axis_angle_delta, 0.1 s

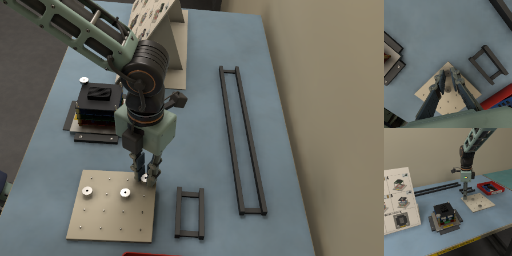R 544 -43 32, 0 0 -100, 87 -49 0, 17. Base. Camera 585 -499 675, 6 68 -73, 100 1 9

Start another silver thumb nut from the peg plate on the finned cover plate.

position: 0.0 0.0 0.3; gripper: 0.9
base: 0.0 0.0 0.0
